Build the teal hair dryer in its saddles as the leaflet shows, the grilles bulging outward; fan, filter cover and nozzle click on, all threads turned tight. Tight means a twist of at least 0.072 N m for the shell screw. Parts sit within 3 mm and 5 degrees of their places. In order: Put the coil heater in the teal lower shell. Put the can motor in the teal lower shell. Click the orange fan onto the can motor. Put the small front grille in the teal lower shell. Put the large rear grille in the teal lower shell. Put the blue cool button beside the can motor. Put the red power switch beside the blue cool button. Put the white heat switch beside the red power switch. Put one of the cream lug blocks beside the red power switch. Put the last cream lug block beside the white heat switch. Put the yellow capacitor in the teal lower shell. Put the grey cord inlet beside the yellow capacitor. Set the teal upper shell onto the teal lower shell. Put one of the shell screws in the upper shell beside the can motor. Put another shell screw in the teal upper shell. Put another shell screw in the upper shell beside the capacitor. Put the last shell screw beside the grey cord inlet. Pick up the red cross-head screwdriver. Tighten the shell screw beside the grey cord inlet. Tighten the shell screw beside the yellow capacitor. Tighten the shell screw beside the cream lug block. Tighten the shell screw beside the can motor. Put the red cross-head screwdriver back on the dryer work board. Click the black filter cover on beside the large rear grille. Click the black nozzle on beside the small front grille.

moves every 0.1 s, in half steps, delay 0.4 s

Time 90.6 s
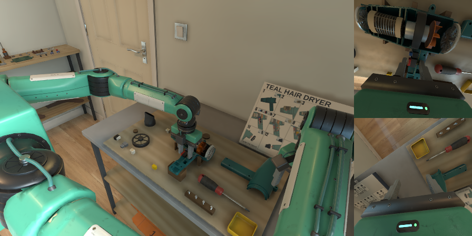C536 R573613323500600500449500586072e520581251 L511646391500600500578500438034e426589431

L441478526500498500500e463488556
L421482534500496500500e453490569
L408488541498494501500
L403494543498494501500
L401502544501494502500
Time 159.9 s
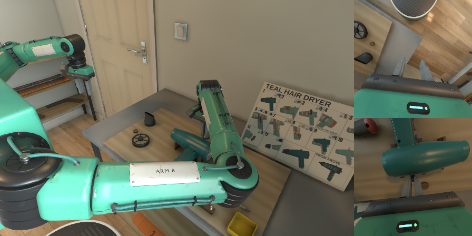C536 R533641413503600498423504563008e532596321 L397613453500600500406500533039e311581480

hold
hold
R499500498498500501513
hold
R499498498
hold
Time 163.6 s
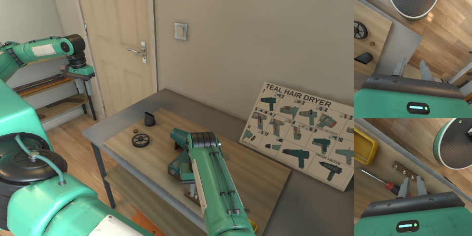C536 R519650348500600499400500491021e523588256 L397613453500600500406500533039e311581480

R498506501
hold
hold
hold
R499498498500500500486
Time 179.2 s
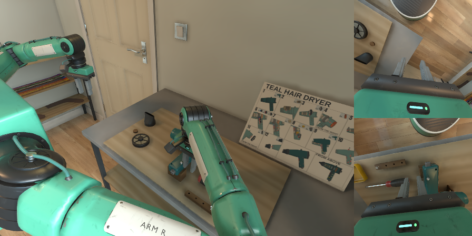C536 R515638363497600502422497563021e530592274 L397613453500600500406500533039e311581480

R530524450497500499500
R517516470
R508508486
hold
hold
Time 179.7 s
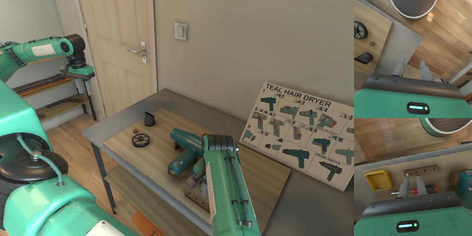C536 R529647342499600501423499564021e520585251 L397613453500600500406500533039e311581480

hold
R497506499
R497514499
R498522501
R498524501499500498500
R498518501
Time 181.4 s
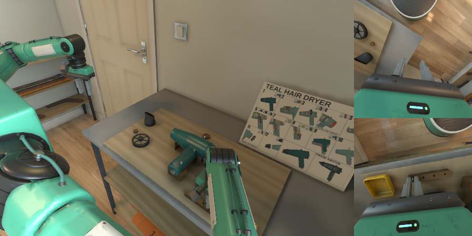C536 R531655339500600500423500563008e518585249 L397613453500600500406500533039e311581480

R497498499500500500500
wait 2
R499492498
R499484498
R497476499
R498470501
R495474504
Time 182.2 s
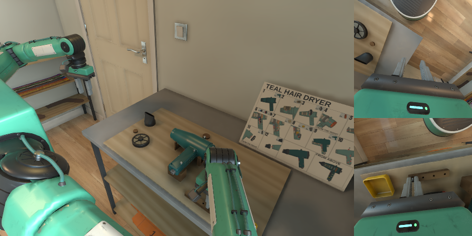C536 R531655339500600500423500563008e518585249 L397613453500600500406500533039e311581480

R490478508
R478472521
R465466537
R449462553
R437460566e537520570
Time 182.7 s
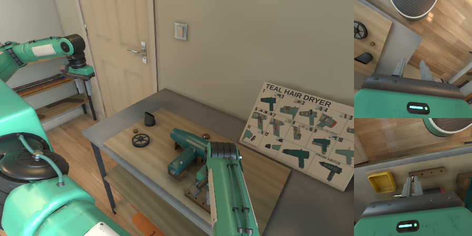C536 R531649340500600500423500563008e518584248 L397613453500600500406500533039e311581480

R429462574e540522583
R428466576e539522592
R428476576
R433482572
R443492558
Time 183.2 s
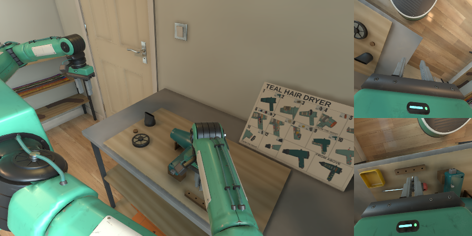C536 R520640351500600500423500563008e524588259 L397613453500600500406500533039e311581480

R456500542
R473504525
R487504511
R494504502
hold
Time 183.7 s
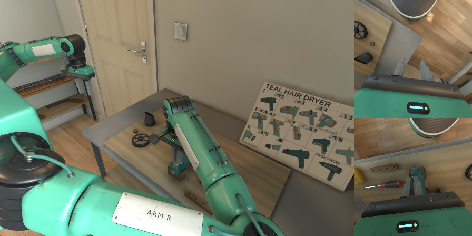C536 R502634371500600500423501563008e532594285 L397613453500600500406500533039e311581480

R500498500502498499500
hold
R499498498
hold
hold
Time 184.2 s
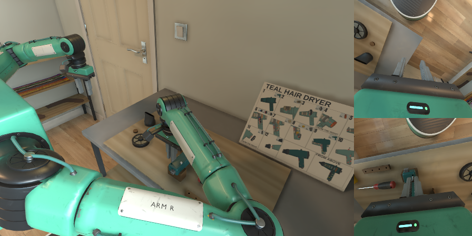C536 R498636375500600500423500563008e533596291 L397613453500600500406500533039e311581480

R499500498501500502500
R497504497501500504500
R497508497504500505500
R499508496
R499508496
R497508499
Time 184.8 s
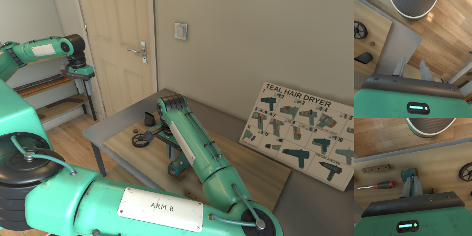C536 R498636375499600501422499563008e533596290 L397613453500600500406500533039e311581480

R498508501
R499508498
R499508498
R497508499
R497508499
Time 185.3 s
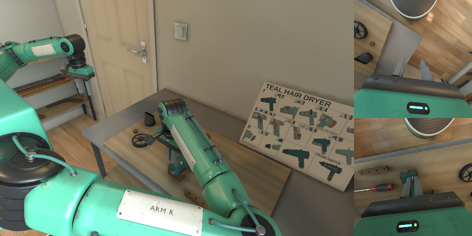C536 R498639375498600502422497563008e533597288 L397613453500600500406500533039e311581480

R499508498
R499508498
R499508498
R497506499
hold
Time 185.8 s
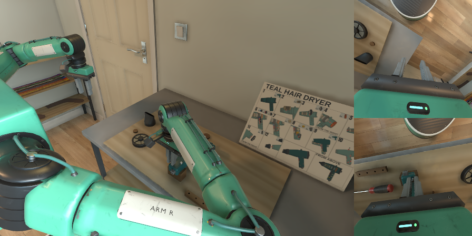C536 R498641375498600502422497563008e532598288 L397613453500600500406500533039e311581480

hold
R497502499500500500509
hold
hold
hold
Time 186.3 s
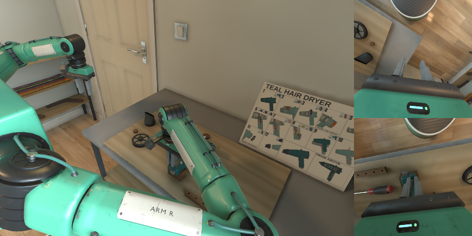C536 R498643375498600502422497563008e532599288 L397613453500600500406500533039e311581480

R500496500
R500488500
R497482499
R497482499
R499476498
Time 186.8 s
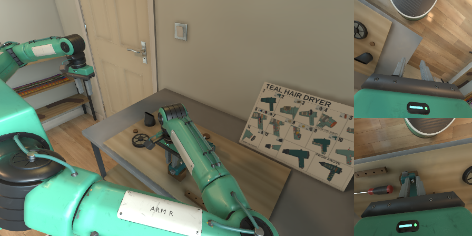C536 R498643375498600502422497563017e532599288 L397613453500600500406500533039e311581480

R499462498499500498500
R499454498497500497500
R499450498e506476515
R500454500499500498500
R499466498499500496500
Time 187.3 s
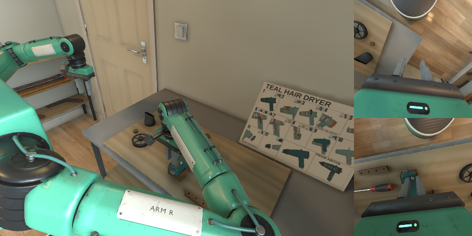C536 R498636375498600502422497563017e533596289 L397613453500600500406500533039e311581480

R499480498
hold
hold
hold
B500497500
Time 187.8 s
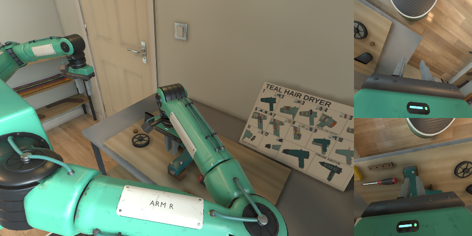C536 R498627375501600500422500563017e534592292 L397613453500600500406500533039e311581480

B502487500
B503472501
B505459501
B506450501
B507444501
B507442501
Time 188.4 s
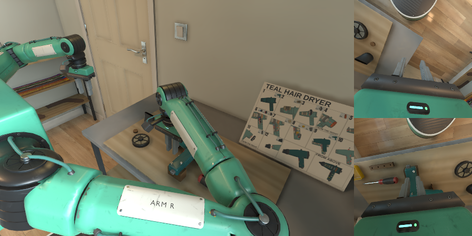C536 R499626374501600500422501563017e536592291 L398614452500600500406500533039e313581478

B507444501
B506449501
B505458501
B503470501
B502484500
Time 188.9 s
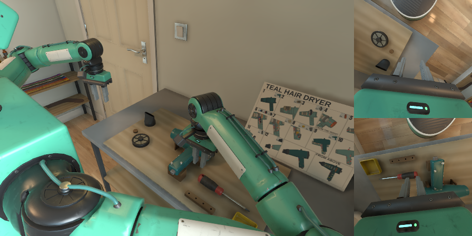C536 R526627357500600500422500562017e565592273 L425613435500600500406500533039e341581460

hold
hold
hold
hold
hold
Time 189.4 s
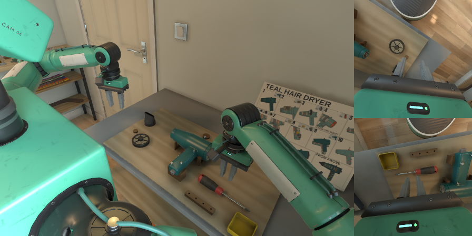C536 R541627348500600500422500562017e577592266 L440613425500600500406499533039e352581452

hold
hold
hold
R498502501500508500533
R499508503500518500500
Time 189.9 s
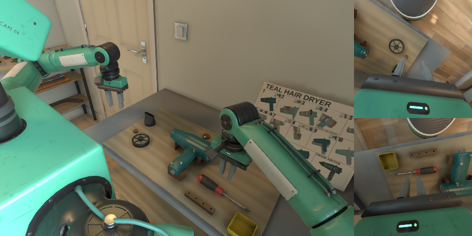C536 R540626348501600500422500562017e577592266 L439613426500600500406500533039e352581452

R500514504500532500500
R498518505498546501500
R499524509499556503500
R500528511501564502500
R499530509500568500500
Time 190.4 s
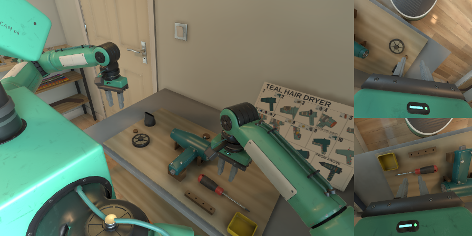C536 R540628349500600500428500570049e577593266 L439613426500600500406500533039e352581452

R497530510499568503500
R498530511499568503500
R498530511501568502500e498508507
R498530511503568501500
R500528511503568501500
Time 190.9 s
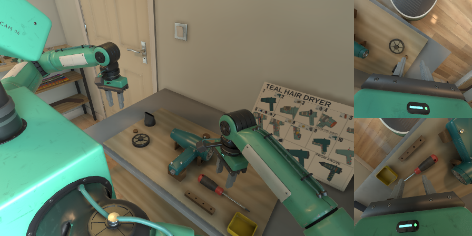C536 R541635352499600499472500596050e576596268 L439613426500600500406500533039e352581452

R499526509501560502500
R498520507501550502500
R498514505500536500500
R499508503502524499500
R500504500
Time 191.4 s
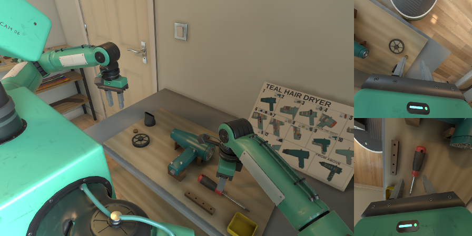C536 R540643355496600502537500593050e576600269 L439613426500600500406500533039e352581452

R499500498500502500500
hold
hold
R499508498
R499518498
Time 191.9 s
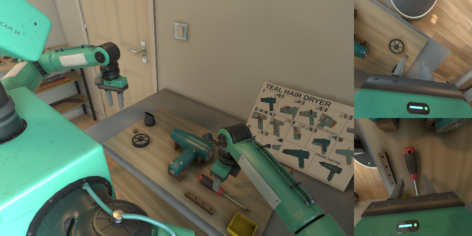C536 R540647357496600503564500577050e575603269 L439613426500600500406500533039e352581452

R502528499
R502534499
R501536497
R500532500
R499522498
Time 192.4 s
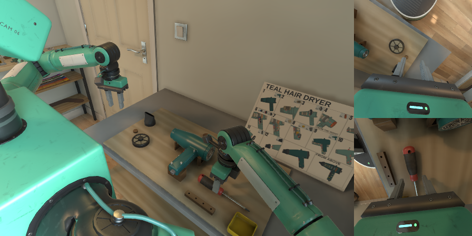C536 R541650357496600503564500577050e575604269 L439613426500600500406500533039e352581452

R499512498
R499504498
hold
hold
R497498499500500500460
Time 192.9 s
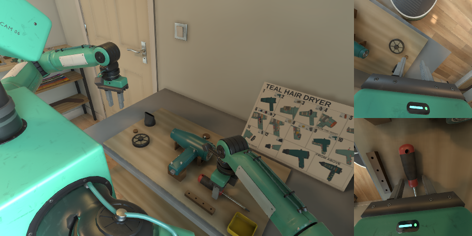C536 R541659357496600503563500577050e574607268 L439613426500600500406500533039e352581452

R497498499500500500460
R499498498500500500460
R500498500500500500471
hold
hold
hold
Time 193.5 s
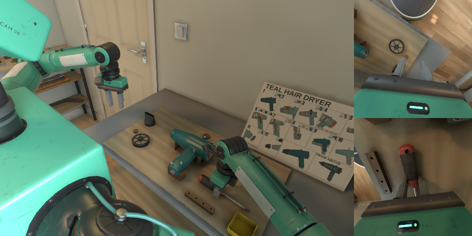C536 R541659357496600503563500577027e574607268 L439613426500600500406500533039e352581452

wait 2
R499490498 L509496490500500500512
R499482498 L523492483500502500500
R497478499503500501500 L542486469
R496476500506498504500 L559480459500504500500e583482516
R493462503512498515500 L577476448e599460514
R488448507521496526500 L586472440500504500500e612458509
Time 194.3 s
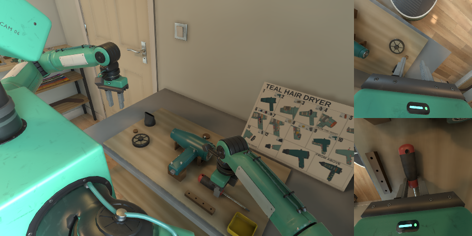C536 R541659357496600503563500577026e574607268 L440613426500600500405500533041e354581452

R481436511529494538500 L589470437500506500500e620468502
R474426516535494549500 L588472437499506498500e619474492
R470422518540494555500 L588472437499506498500e616476484
R468426518541492559500 L588474439500506500500e617474475
R468432518542492561500 L588472439501504497500e607472471
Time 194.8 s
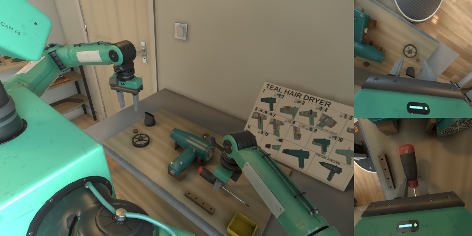C536 R539649358485598512562500579026e574604263 L458608414500600500407500536051e378574456

R470438518542494561500 L586474440499504498500e593452463
R471448519540494560500 L586472440499506498500e590448456
R470458518538492561500 L586472440501506497500e592466450
R471468515534494556500 L587472442499506498500e592476444
R477476513528496545500 L587472442499506498500
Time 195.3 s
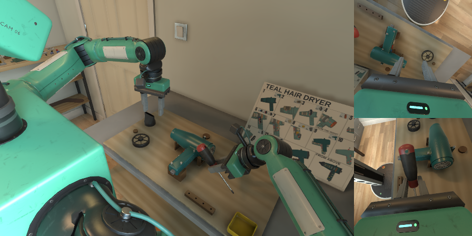C536 R531628363434562543555500583026e570605247 L486600395500600500409500541051e415562448

R484484508519496533500 L585474441
R489492504512496521500e482550513 L579478443499504498500
R493496503506498511500 L568486453499506498500
L552494463
L532502477
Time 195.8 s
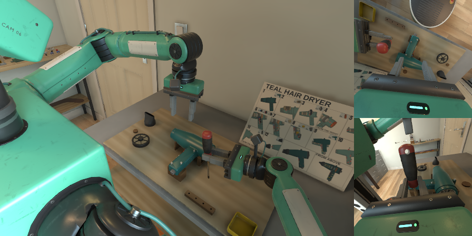C536 R525619367414511550550500586026e566617247 L508593380499600500411500546051e436555436

L515506490
L505504496
L499500498500502500500
hold
L496498500
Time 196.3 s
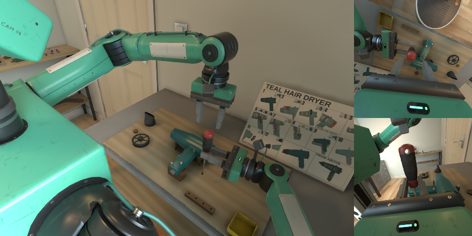C536 R524618368413500549549500587026e564623249 L526591367500600500413500548051e452553421

hold
hold
L494498502
hold
L494498500
hold
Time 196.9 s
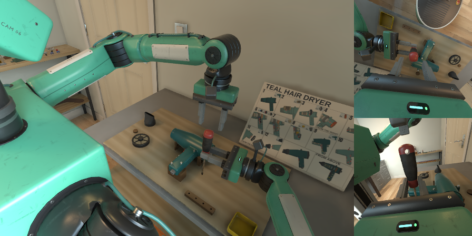C536 R524618368413500549549500587026e564623249 L527591367500600500413500549051e452554421

hold
L497506499
L497514497
L496526495499500498500
L496536495
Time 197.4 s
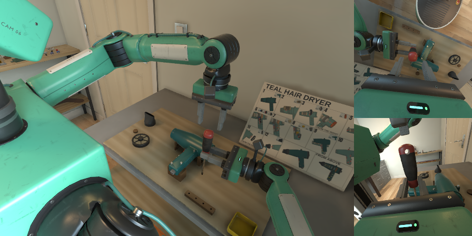C536 R524618368413500549549500587026e564623249 L526591367500600500413500549051e452554421

L496544500
L497544499e500522506
L497544499e503520503
L496540500e503520503
L496530500
